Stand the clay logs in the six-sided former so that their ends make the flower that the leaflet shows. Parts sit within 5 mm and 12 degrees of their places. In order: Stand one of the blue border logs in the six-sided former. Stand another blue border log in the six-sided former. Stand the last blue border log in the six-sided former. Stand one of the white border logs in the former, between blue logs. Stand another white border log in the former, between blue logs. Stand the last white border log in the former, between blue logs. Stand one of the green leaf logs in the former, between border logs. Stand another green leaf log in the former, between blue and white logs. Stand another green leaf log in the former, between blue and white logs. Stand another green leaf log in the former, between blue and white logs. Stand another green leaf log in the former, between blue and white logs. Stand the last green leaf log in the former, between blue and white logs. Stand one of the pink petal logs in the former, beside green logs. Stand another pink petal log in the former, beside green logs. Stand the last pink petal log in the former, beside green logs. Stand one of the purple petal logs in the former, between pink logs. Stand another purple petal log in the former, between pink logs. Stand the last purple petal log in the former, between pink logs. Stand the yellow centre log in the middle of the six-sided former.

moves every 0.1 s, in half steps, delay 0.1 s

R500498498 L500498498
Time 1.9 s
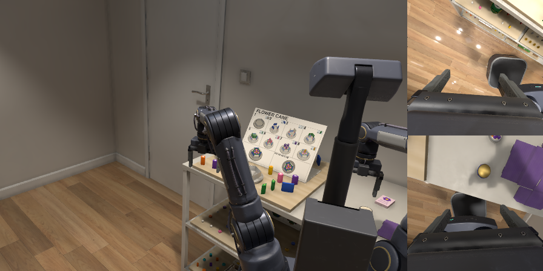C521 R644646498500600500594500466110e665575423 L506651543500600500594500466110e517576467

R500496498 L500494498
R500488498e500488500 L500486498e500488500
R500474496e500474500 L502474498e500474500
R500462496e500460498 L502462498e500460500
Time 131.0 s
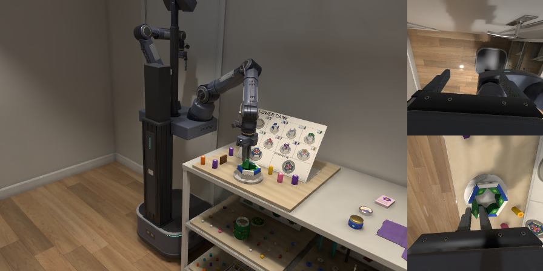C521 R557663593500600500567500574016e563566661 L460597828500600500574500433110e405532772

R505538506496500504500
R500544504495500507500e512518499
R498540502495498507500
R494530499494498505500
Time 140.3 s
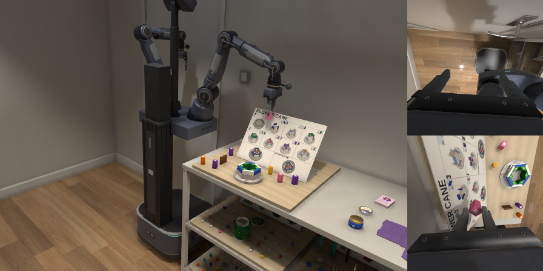C521 R590622644498600500437499423028e536533689 L460597828500600500574500433110e405533772

R445582418500470498500
R447580419500472498500
R444580416498470498500e539536449
R447580417498470498500e534542440
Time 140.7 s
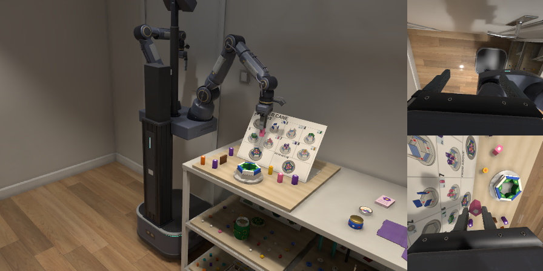C521 R578640627499600500454500411028e545539681 L460597828500600500574500433110e405533772

R445580418500470498500e529548432
R447580421500470500500
R459570436500476500500
R471556457498484498500
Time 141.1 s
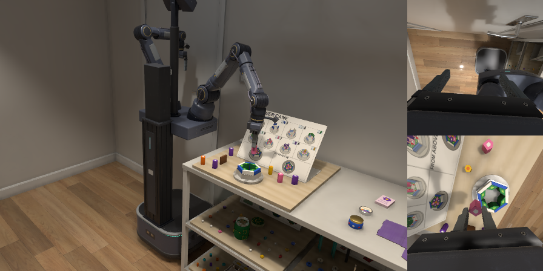C521 R567657610499600501474500404028e551550667 L460597828500600500574500433110e405533772

R484532480498492498500
R495510494
hold
hold
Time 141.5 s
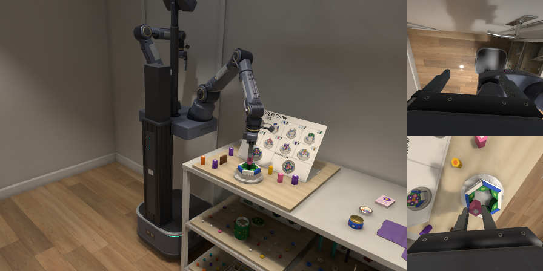C521 R565663606500600500479500402028e551553664 L460597828500600500574500433110e405533772

hold
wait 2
R500496504
hold
hold
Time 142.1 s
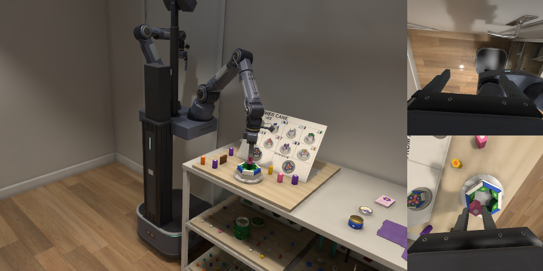C521 R565662606500600500478500402028e551553664 L460597828500600500574500433110e405533772

hold
R498512496500500502500
R495524492
R495538494
R498542500
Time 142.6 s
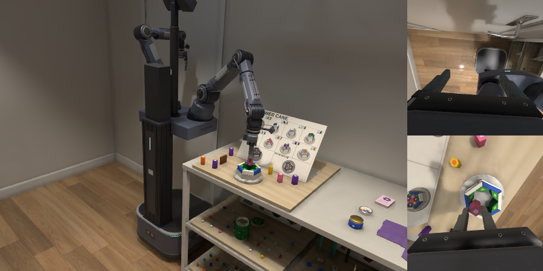C521 R565666605499600500478500402028e552556662 L460597828500600500574500433110e405533772

R499542506500502500500
R499534508
R501520506
R500504504
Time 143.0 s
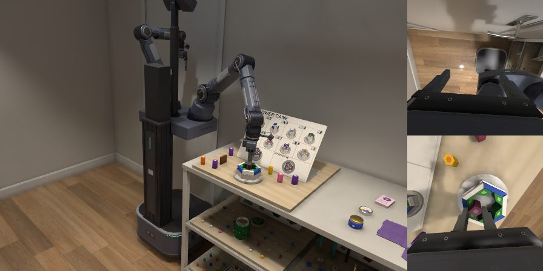C521 R565674606499600500478500403028e554559659 L460597828500600500574500433110e405533772

hold
hold
hold
R498498500500500500517
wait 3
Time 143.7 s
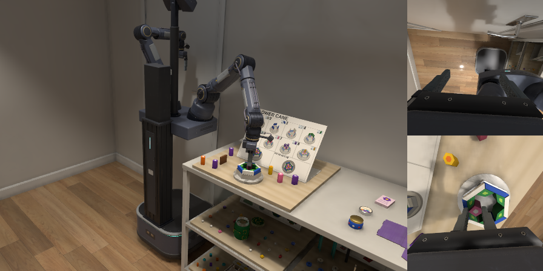C521 R565674606499600500478500403028e554559659 L460597828500600500574500433110e405533772

hold
hold
R500494502
R508470513500506500500
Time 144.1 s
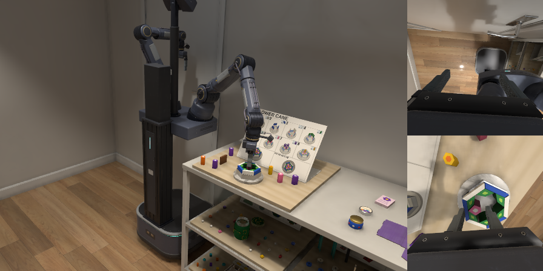C521 R565674606499600500478500403045e554559659 L460597828500600500574500433110e405533772

R519440526500514500500
R535418546498526500500
R547412565498538500500
R555410574500542500500
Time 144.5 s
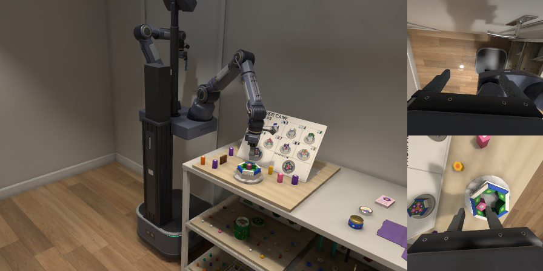C521 R569664611499600500468499405045e553552667 L460597828500600501574500433110e405533772

R557410574500542500500
R557410574500544500500
R555412574500544500500
R557410576500544500500
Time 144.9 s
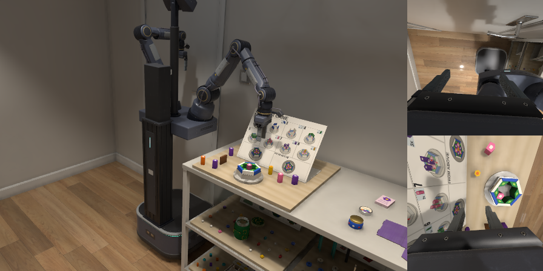C521 R581645626499600499441499419045e549541681 L460597828500600501574500433110e405533772

R556410572500542502500
R558412572500544500500
R561414576500546500500
R565428581500548500500
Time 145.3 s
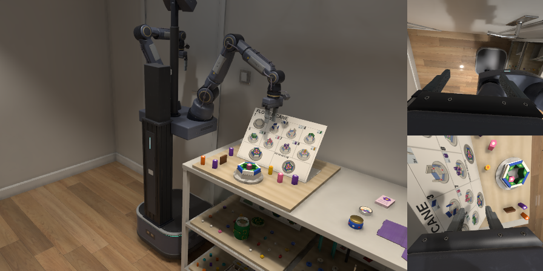C521 R595624644498600499416498445045e539534690 L460597828500600501574500433110e405533772

R576446586500550500500
R584476589500550500500
R588502587500552498500
R585538575500554498500
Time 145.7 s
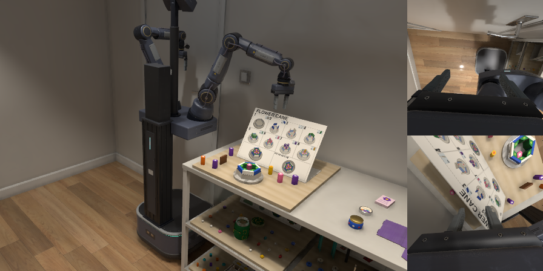C521 R611616661498600499403497477045e544536691 L460597828500600500574500433110e405533772

R579568560500556498500e573536504
R562598531500552498500
R545614505502546496500
R533624492502544496500
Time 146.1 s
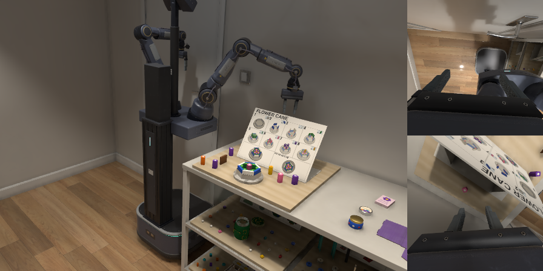C521 R626631672498600499401498516045e560544692 L460597828500600500574500433110e405532772

R527626487502542496500
R527626485500542496500
R527624485500540496500
R523608487500534496500
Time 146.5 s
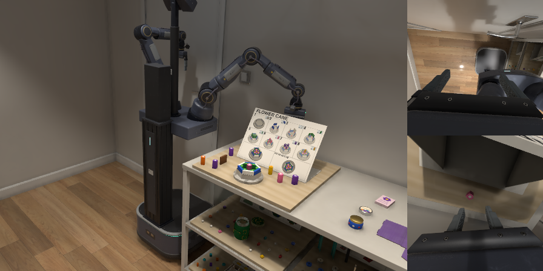C521 R633657670500600500410500544045e573557692 L460597828500600500574500433110e405532772

R513586491500524498500
R505546493500512498500
R500518496
hold
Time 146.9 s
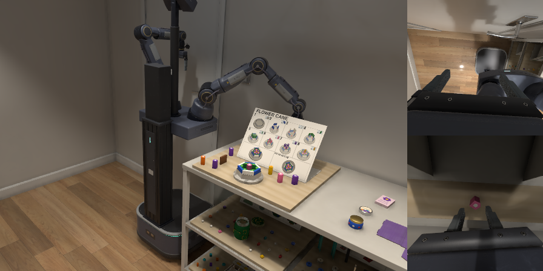C521 R636673668500600500418500557045e579565691 L460597828500600500574500433110e405532772

hold
hold
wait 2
R496496498
hold
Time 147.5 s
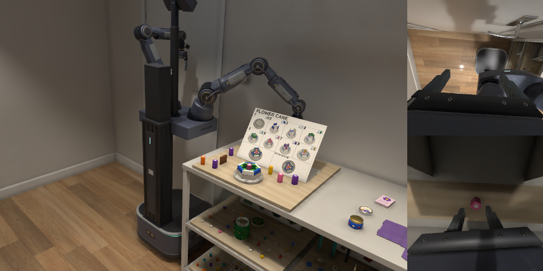C521 R636672668501600500418501557045e579564691 L460597828500600500574500433110e405532772

R496498500
hold
hold
R498512500
R498528500500502502500
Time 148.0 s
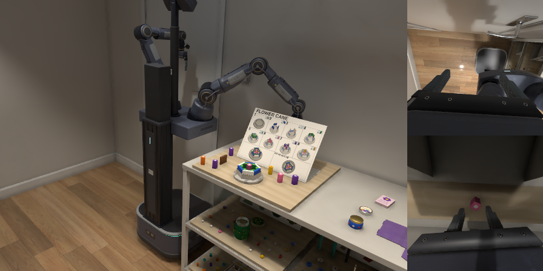C521 R636673668501600500418501557045e579565691 L460597828500600500574500433110e405532772

R496534500
R496528500
R498514500
hold
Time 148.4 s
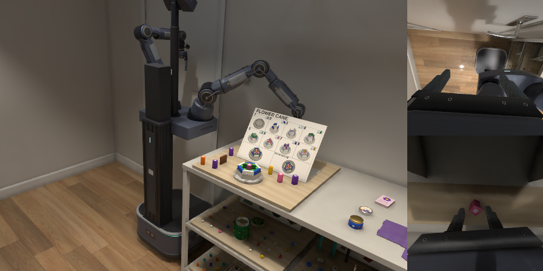C521 R636679668500600500418500558045e582569691 L460597828500600500574500433110e405532772

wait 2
R498496500500500500479
hold
R498498500
hold
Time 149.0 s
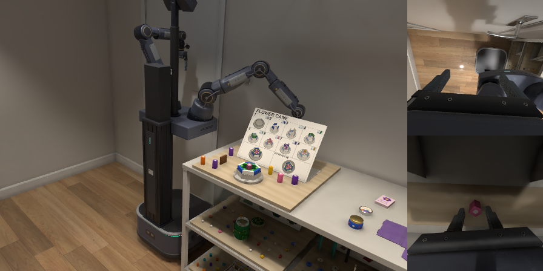C521 R636679668500600500418500558045e582569691 L460597828500600500574500433110e405532772

hold
hold
hold
hold
R498480500
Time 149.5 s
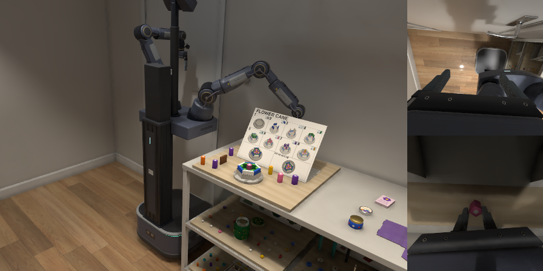C521 R636679668500600500418500558028e582569691 L460597828500600500574500433110e405532772

R498448500e480470498
R498418500e470454499
R494400501e464448504
R486390502e458444507
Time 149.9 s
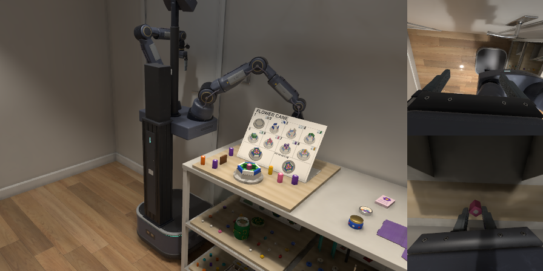C521 R636668668500600500418500558028e578564691 L460597828500600500574500433110e405532772

R474384501500502502500e449440508
R466376502500504504500e442438506
R460374502501504506500e440442505
R460376502501504506500
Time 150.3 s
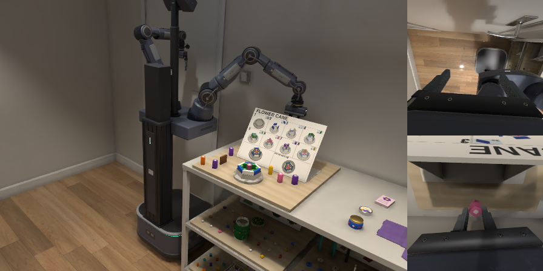C521 R630640669498600500419498559028e564548693 L460597828500600500574500433110e405533772

R460378502500504504500
R460376500500504504500
R458376499500504504500
R450394481500504504500
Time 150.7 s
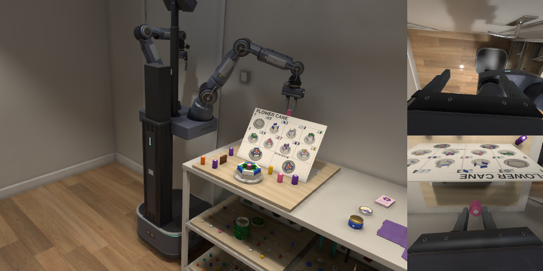C521 R623618669496600501421497561028e555540693 L460597828500600500574500433110e405533772

R434418453498502504500
R426460428496500502500
R424500410496498500500
R424528400496496498500
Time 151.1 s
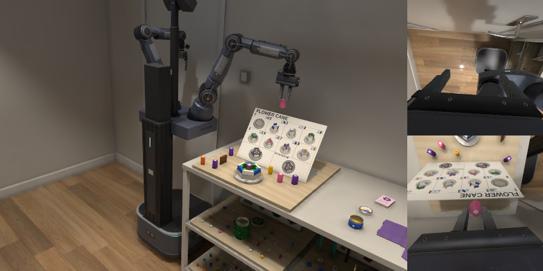C521 R607605656495600499421496562028e542534691 L460597828500600500574500433110e405533773

R426538398496496498500
R431540401496496498500
R431546401494498499500
R435556407496500496500
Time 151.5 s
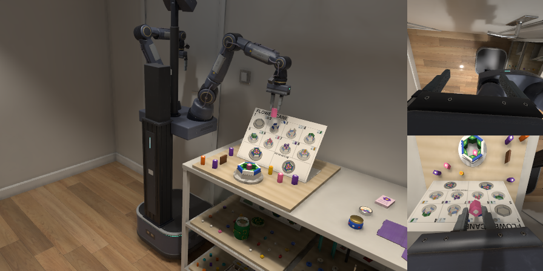C521 R594613637496600497420498560028e540534690 L460597828500600500574500433110e405533772

R440568414
R445580418500504498500
R451590425502506498500
R454596427502506498500
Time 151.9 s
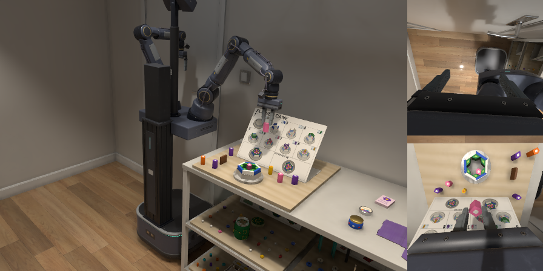C521 R581630617497600497421500562028e550541684 L460597828500600500574500433110e405533772

R456596428502506496500e542554439
R458594430502508496500e531558432
R456596430504508498500
R461588440504506498500
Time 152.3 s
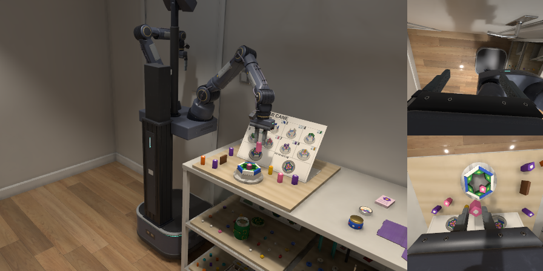C521 R573649604499600499424500565028e557550674 L460597828500600500574500433110e405533773

R471574455502504498500
R481550474500504498500
R493520493
R498502500
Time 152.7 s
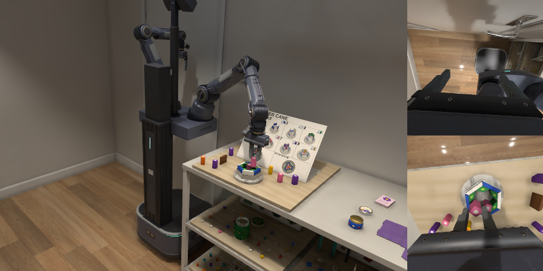C521 R568663595500600500426500568028e560562662 L460597828500600500574500433110e405533772

hold
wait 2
R500498502
R500498504
R500498504
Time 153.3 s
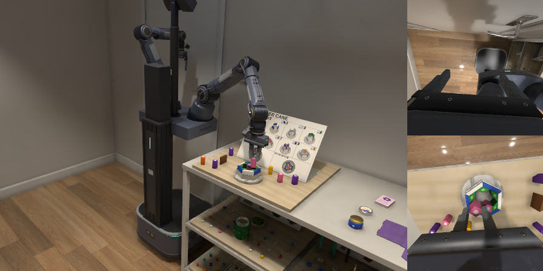C521 R568663596500600500426500568028e560562661 L460597828500600500574500433110e405533772

hold
hold
R496510504500502500500
R494524505500504502500
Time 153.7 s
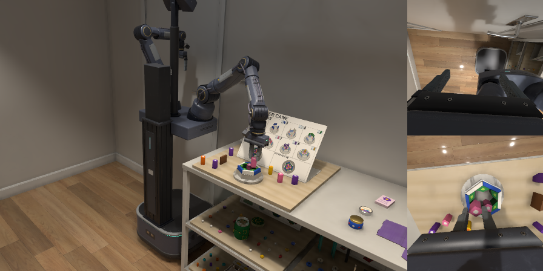C521 R568663596500600500427500568028e560562661 L460597828500600500574500433110e405533772

R496538504
R500542502498502500500
R502540500
R504532498
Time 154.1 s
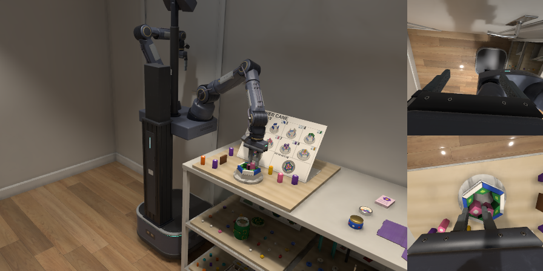C521 R568672596499600500428500569028e562567659 L460597828500600500574500433110e405533772

R502518498
R500504500
hold
hold
R498498502500498500512
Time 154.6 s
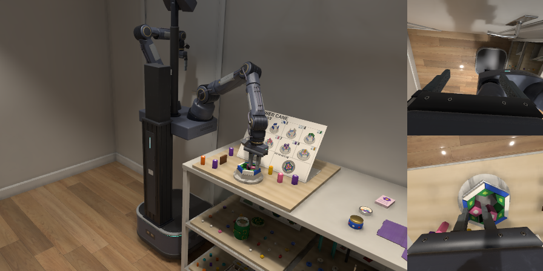C521 R568674596499600500428500569028e562569658 L460597828500600500574500433110e405533772

hold
R498498500500500500500
hold
hold
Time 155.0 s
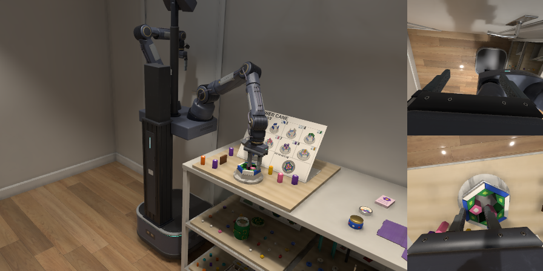C521 R568674596499600500428500569040e562569658 L460597828500600500574500433110e405533772

hold
R499488510500488500500
R498472522500468500500
R498468534500444500500
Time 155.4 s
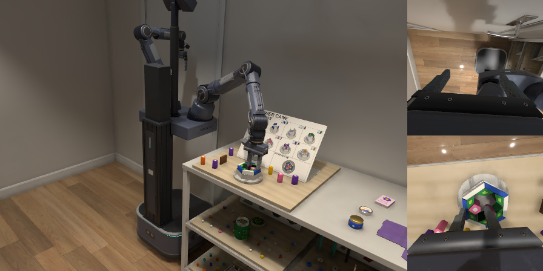C521 R568673597499600500423500564040e562568659 L460597828500600501574500433110e405533772

R495480547502424500500
R494490555502412500500
R494494555500410500500
R496494555500408500500
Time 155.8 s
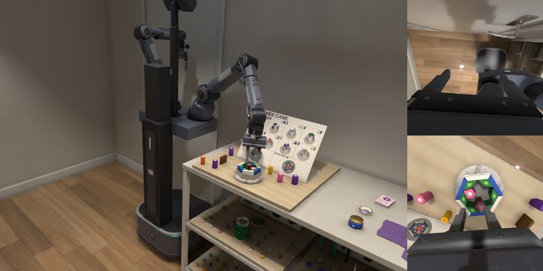C521 R567669606500600500401500515040e558559663 L460597828500600501574500433110e405533772

R494494557502406502500
R494494555502408502500
R494496555500408500500
R494496555500408500500
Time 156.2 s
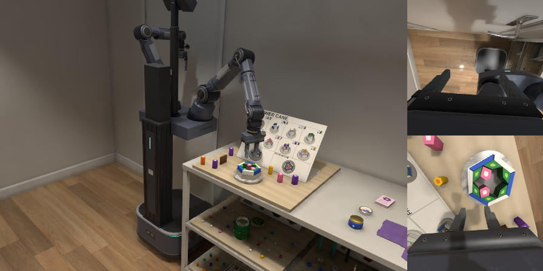C521 R567669619499600500418499442040e552550668 L460597828500600501574500433110e405533772

R494494555500410500500
R496494551502416502500
R497496543502428502500
R497498528500452500500
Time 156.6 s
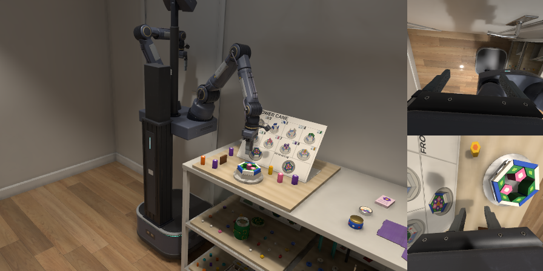C521 R566668630499600500465499406040e548546672 L460597828500600500574500433110e405533772

R498498514500478500500
R498498504
hold
hold
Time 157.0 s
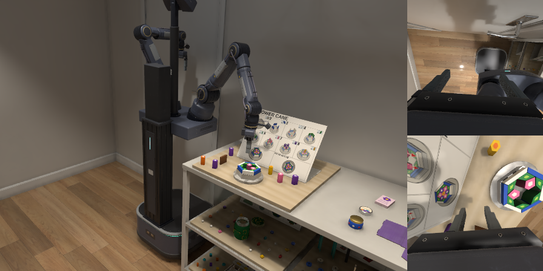C521 R566668631499600500475499403040e548545672 L460597828500600500574500433110e405533772

hold
hold
B496501499
B489502497
B480503495
